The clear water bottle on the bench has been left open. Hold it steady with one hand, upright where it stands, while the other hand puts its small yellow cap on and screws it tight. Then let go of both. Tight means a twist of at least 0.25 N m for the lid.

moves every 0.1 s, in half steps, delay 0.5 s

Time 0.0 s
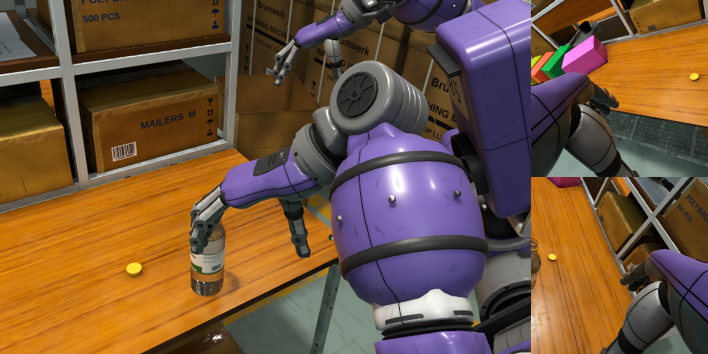C534 R528583462500600500401500517096t515488623i521606624m504606625r487607622e615561490 L503591357500600500599500484096t515512623i521394624m504394625r487393622e542583292

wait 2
Ri501500500r500489501
Ri502500500m501500500r500458494
Ri502500500m502500500r502437467
Rm502500500r503450448
Rr502479458
Rr501497480
Rr500499493
Rr500500495
R500500500500498500500
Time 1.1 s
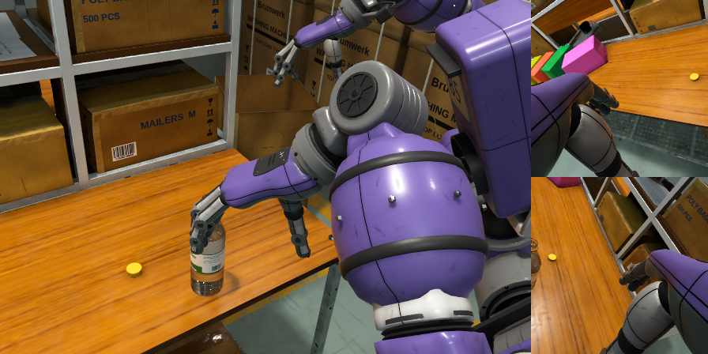C534 R528583462500600500401500517096t515488623i523605624m505606625r488561613e615561490 L503591357500600500599500484096t515512623i521394624m504394625r487393622e542583292

R497496499501494497500
R494492496499486494500
R490486491500474491500
R484480489500462489500
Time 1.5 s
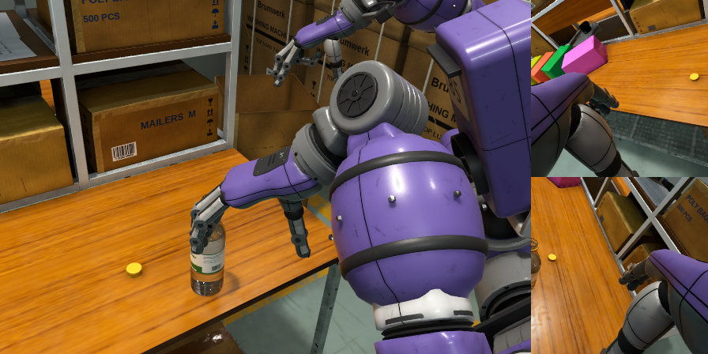C534 R528583462500600500401500517096t515488623i523606624m506606625r490540570e615561490 L503591357500600500599500484096t515512623i521394624m504394625r487393622e542583292

R482476488500452489500
R478472485497444493500
R475470482494438496500e448498492
R471468484492432501500e445500489
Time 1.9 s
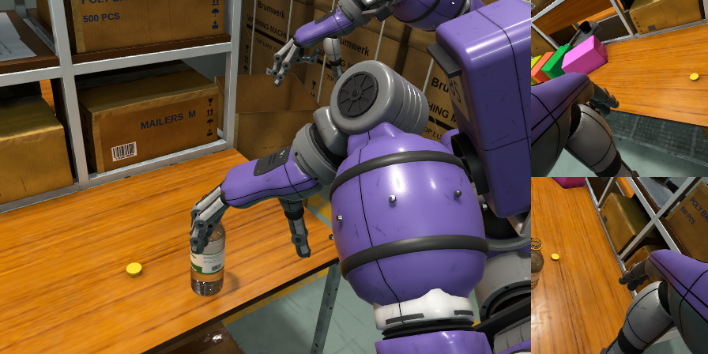C534 R527582461502600500401502512096t515488623i523606624m506606625r490540566e613561490 L503590357500600500599500484096t515512623i521394624m504394625r487393622e542583292

R468468486491432508500e444504492
R468472488488436514500e446510495
R469474489487442516500e450510495
R473480494487450516500e456510495
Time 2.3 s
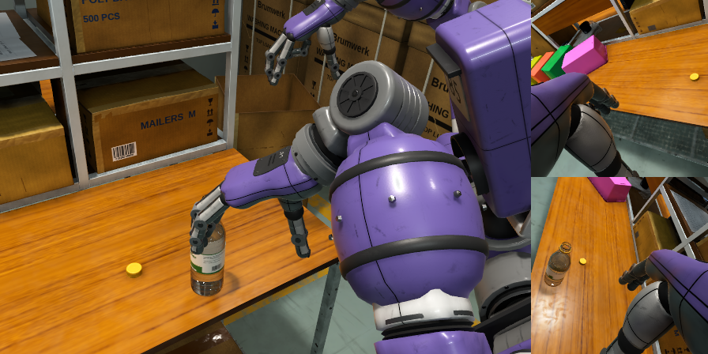C534 R523577458509600501404509474096t515488623i523606624m506606625r490540566e602560489 L503591357500600500599500484096t515512623i521394624m504394625r487393622e542583292

R479482496489460516500
R486490497493474514500
R492494497495486509500
hold
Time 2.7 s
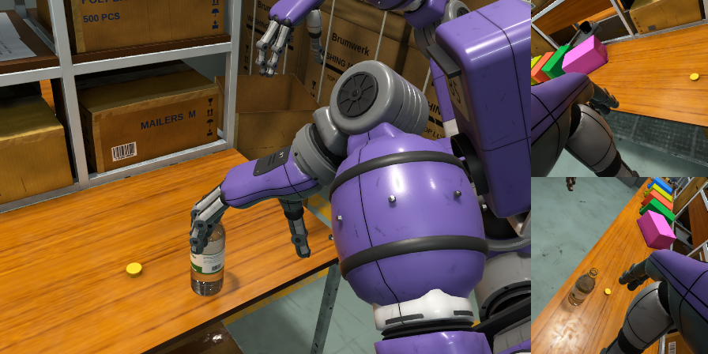C534 R518571455504600498422502437096t515488623i523606624m506606625r490540566e593561487 L503590357500600500599500484096t515512623i521394624m504394625r487393622e542583292

hold
R500500500
R501500502
R504498509502502499500
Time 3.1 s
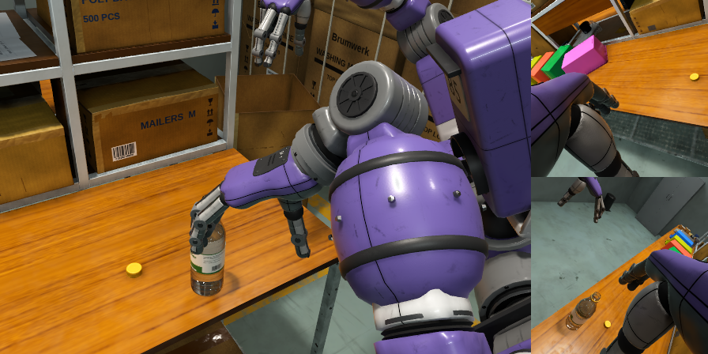C534 R512567454494599490446488417096t515488623i523606624m506606625r490540566e586563487 L503591357500600500599500484096t515512623i521394624m504394625r487393622e542583291

R510498522503506501500
R517498534503512501500
R524498546503518501500e539500516
R532498558504522500500e548500516
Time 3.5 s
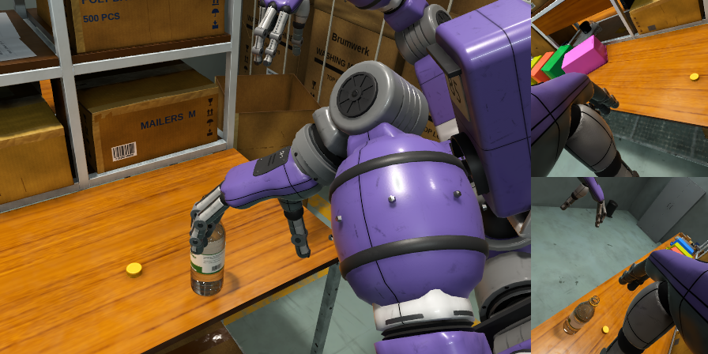C534 R512567454493599489447488416096t515488623i523606624m506606625r490540566e585563487 L503591357500600500599500484096t515512623i521394624m504394625r487393622e542583291

R539500570505524502500e557504521
R545506579503526501500e561512526
R550512585501528502500e567518528
R556518589500532500500e570526531
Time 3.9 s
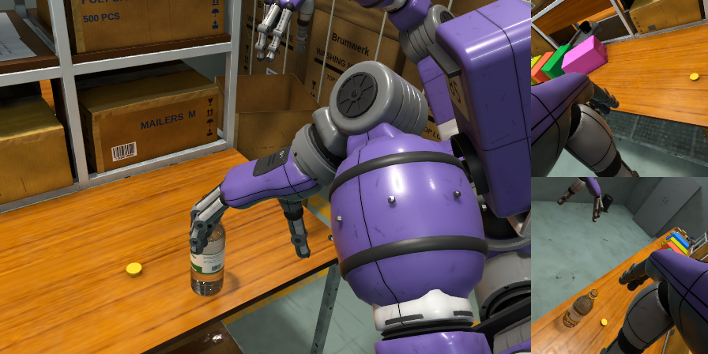C534 R515567459492599491442488419096t515488623i523606624m506606625r490540566e588564488 L503591357500600500599500484096t515512623i521394624m504394625r487393622e542583291

R559526592497532499500e573536532
R560538589495532498500e571546533
R557550582492528497500e564554531
R551560572490526498500e557564532
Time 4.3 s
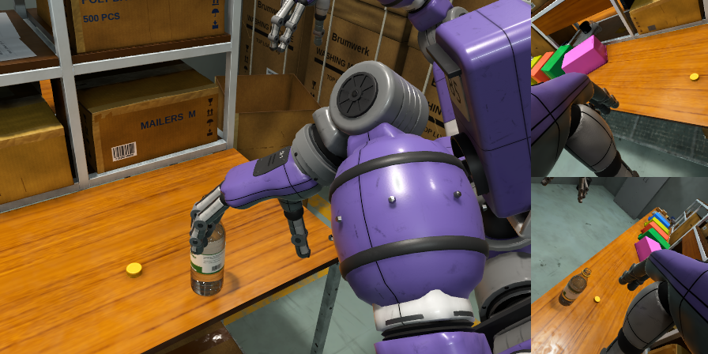C534 R524568476490599495427489433096t515488623i523606624m506606625r490540566e603566494 L503591357500600500599500484096t515512623i521394624m504394625r487393622e542583292

R541568559488522497500e546572530
R530576544488518497500e534576529
R517580530487512495500e521582528
R503580512489508494500e508582525
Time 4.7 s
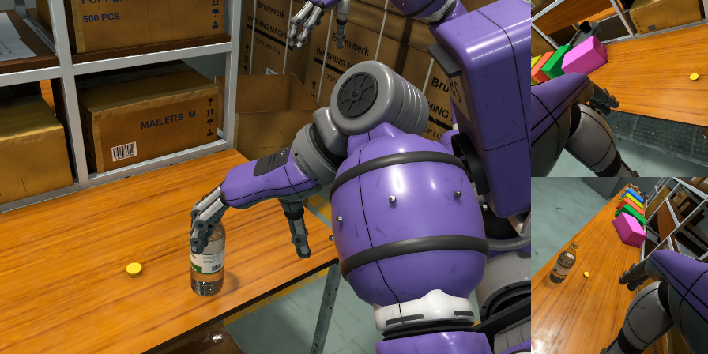C534 R536575494489599494414488451096t515488623i523606624m506606625r490540566e617576501 L503591357500600500599500484096t515512623i521394624m504394625r487393622e542583291

R489578494489502496500e490576522
R476572475492498497500e477574518
R468562462495494498500e468564516
R460554448497490499500e457558512
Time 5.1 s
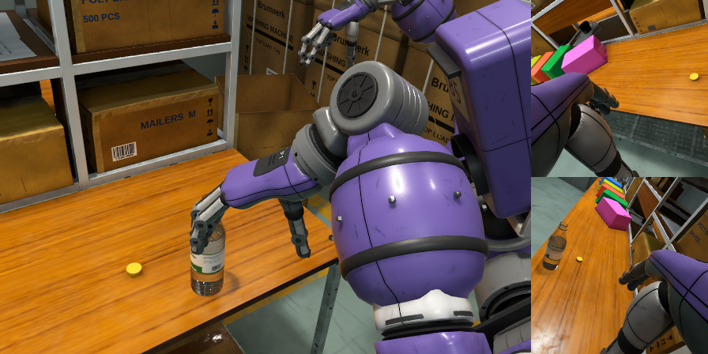C534 R543589503489599487408485464096t515488623i523606624m506606625r490540566e624588506 L503591358500600500599500484096t515512623i521394624m504394625r487393622e542583292

R456542438500488500500e447550508
R455532430503488501500e441540506 Le502496499
R457520427505486502500e440528502
R460512423508484503500e439520500
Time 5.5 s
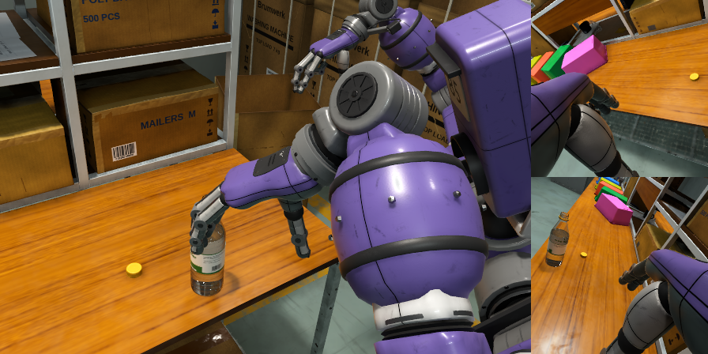C534 R540604501492598480407485466096t515488623i523606624m506606625r490540566e623604511 L503590357500600500599500484096t515512623i521394624m504394625r487393622e542583291

R465504430511486504500e442508497
R471502432511488504500e446502495
R476498439511490504500e456498495
R481496447509490505500e463494494
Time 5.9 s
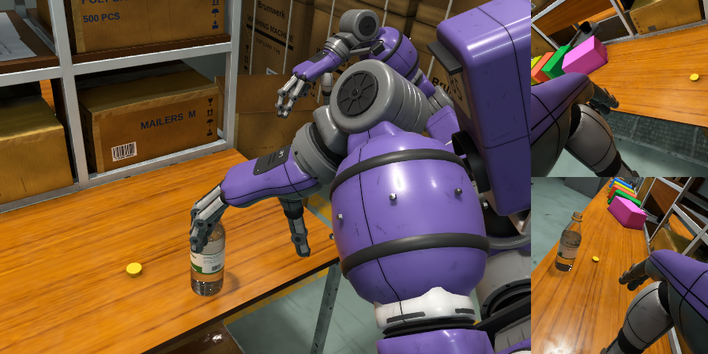C534 R530613486494598481411486457096t515488623i523606624m506606625r490540566e610616513 L503591358500600500599500484096t515512623i521394624m504394625r487393622e542582291

R487496455509490505500e469494494
R489498465506494504500e476494495
R493498475506496504500
R496498486
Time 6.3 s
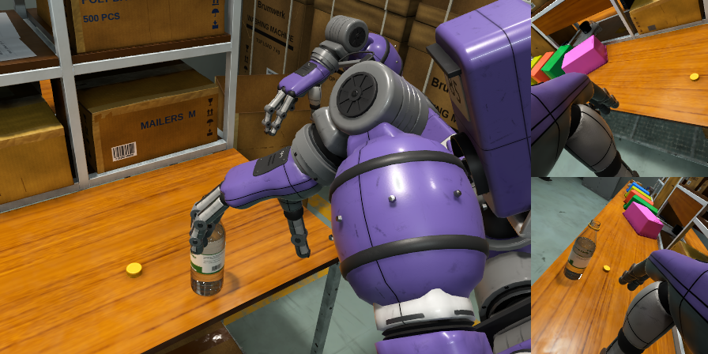C534 R523613472493599488416487448096t515488623i523606624m506606625r490540566e598617512 L503591357500600500599500484096t515512623i521394624m504394625r487393622e542583291

R499498494
hold
R500500500
hold
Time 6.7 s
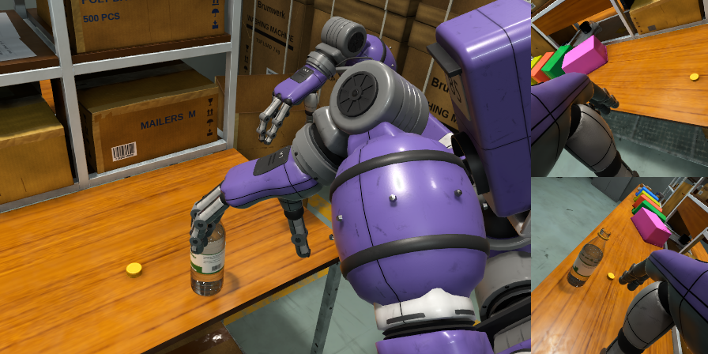C534 R521613465491599492419488443096t515488623i523606624m506606625r490540566e593616511 L503591357500600500599500484096t515512623i521394624m504394625r487393622e542582291

R495502498500498500500t500503501i500494501m500497500 L498502501502500499500
R472512486500494500500t500508501i500489501m500492500 L494516502513500499500
R442526473500490500500t500512501i500486501m500488500 L487532506527498497500
R416536458500486500500t500511500i501488500m500488500 L480546509540498496500
R402544449500484500500t500511500i501489500m500488500 L477554512548498495500
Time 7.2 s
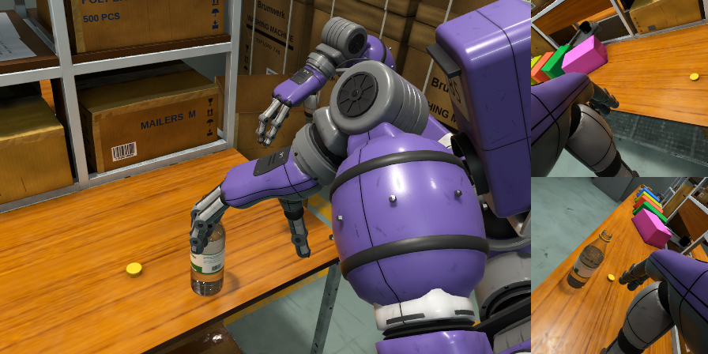C534 R521613464490599493419488443096t515488623i523606624m506606625r490540566e592616510 L503590357500600500599500484096t515512623i521394624m504394625r487393622e542583291

R394548446500482500500t500512500i500489500m500488500 L476562515551498493500
R392550447501482502500t500507500i500495500m500489500e415516450 L476562515553498492500
R394552446501484502500t500505500i500496500m500495500 L475564517554498494500
R394554446501484502500t500504500m500496500 L476566519554498494500
